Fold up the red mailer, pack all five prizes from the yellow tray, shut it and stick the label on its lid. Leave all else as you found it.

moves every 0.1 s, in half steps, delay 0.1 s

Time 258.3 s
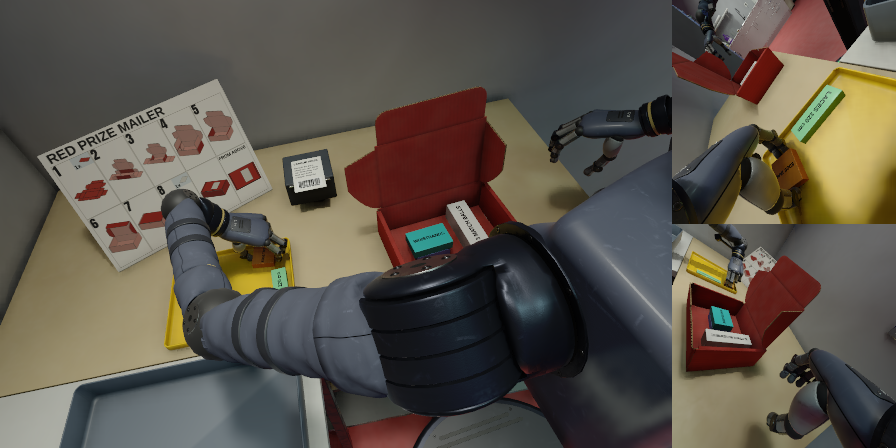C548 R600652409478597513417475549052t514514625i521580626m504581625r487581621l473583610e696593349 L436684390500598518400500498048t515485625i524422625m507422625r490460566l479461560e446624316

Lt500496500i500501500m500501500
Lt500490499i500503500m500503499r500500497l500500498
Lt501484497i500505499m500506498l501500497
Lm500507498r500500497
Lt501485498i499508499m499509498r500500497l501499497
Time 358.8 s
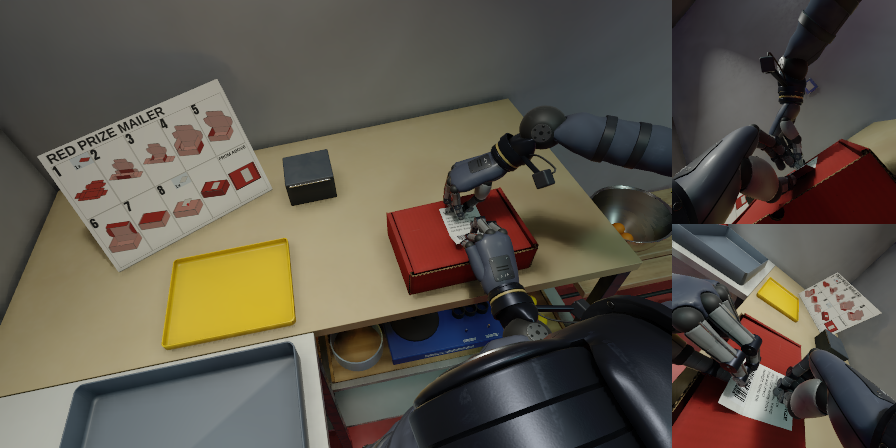C548 R544667394492600499400492503000t513547622i522547624m504548623r488551621l473553609e641619359 L549663374486553584508585448011t514468625i523442624m507441624r490457556l478458551e494648271

L493464445m500496501r500501504l501502505
L481456446t501504498i500491501m500491501r500503505e463488463
L469462467t500509501r500502506l500501503e460484474
L479478490t500509502i500494500l500500502
Lr500499503l500500502
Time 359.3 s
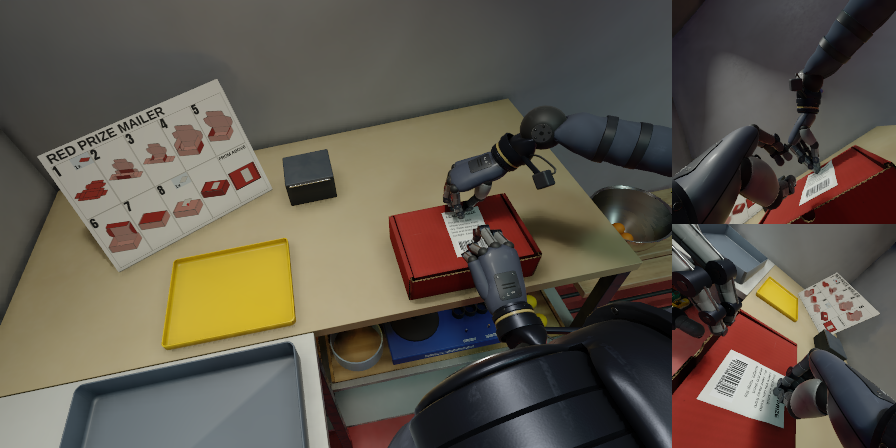C548 R544666395492600501400492504000t513548622i522548624m504548624r488551621l473553609e641619359 L545653361487553584509585448026t515473623i523432626m507431625r490460563l478461556e486645262

Lr500500502
Ll500500502
hold
Ll500500502
L499504508l501500501
L497506512
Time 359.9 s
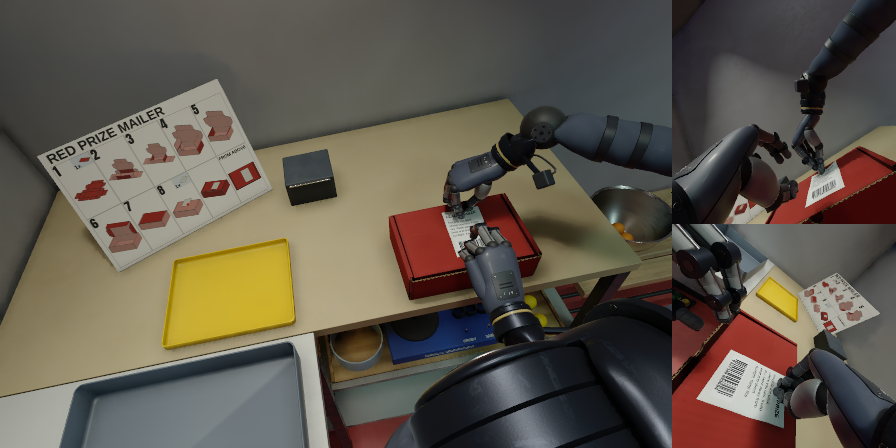C548 R544666395492600501400492504000t513548622i522548624m504548624r488551621l473553609e641619359 L545653361487553584508585448031t515476624i524430625m507430625r490460566l478461559e486645262

L497506512
hold
hold
R512520505499504494500 L458486500488508499500t500502500i500498500m500498500
R514500501499508494500 L418468493476518498500t500505500i500496500m500496500
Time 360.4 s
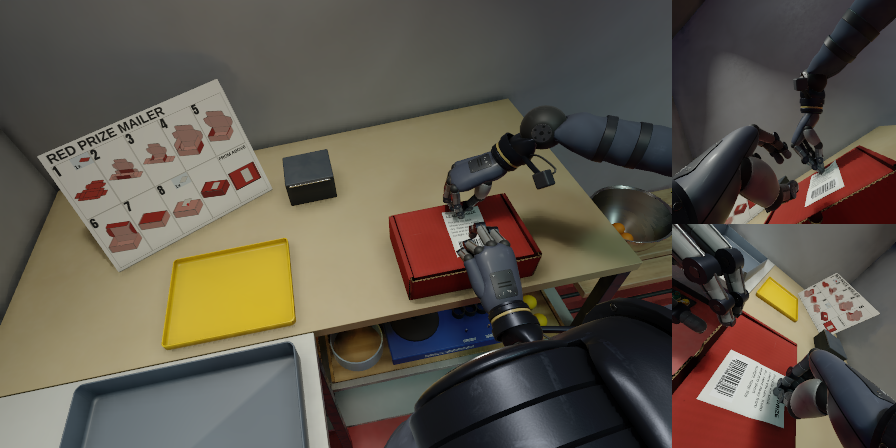C548 R545666395492600501400492504000t513548622i522549625m504549624r488551621l473553609e642619359 L544653361488554583508584447031t515476624i524430625m507430625r490460566l479461559e482643261

R513492487498508496500 L403458487474522498500i500496500m500496500
R509484467500506498500 L405458486476520498500i500496500m500496500
R508486453 L409460490482520500500t500506500i500494500m500494500
R511496447e527502488 L408462498486518501500t500504500i500496500m500496500
R508508451e525504488 L405466508488516501500t500510500i500491500m500491500
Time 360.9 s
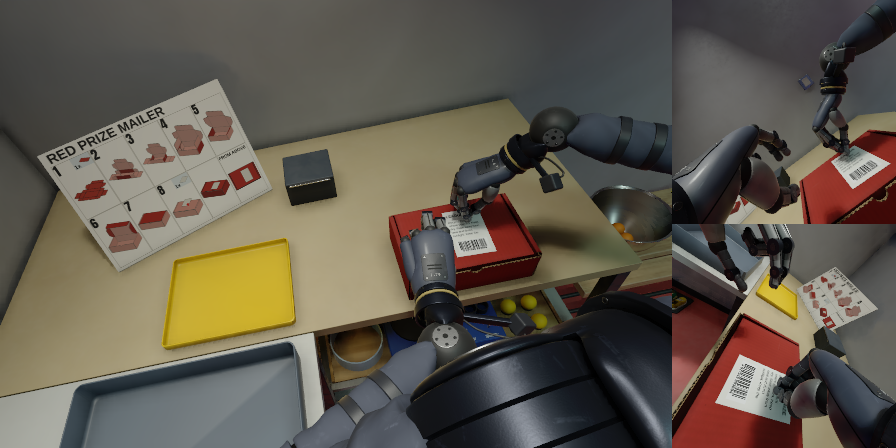C548 R548664387495600501401495509000t514548621i522550625m504549624r488551621l473553609e648620357 L518643358503571571496571429045t515483624i524423625m507423625r490460566l479461559e451616255

R506514460 L402468513490516501500t500503500i500497500m500497500
R504526476 L402470513492516499500t500510500i500490500m500490500
R501528488 L411470512492516499500t500509500i500491500m500492500
R503504490t506525486 L447482507t500508500
R506490482 L482496504i500497500
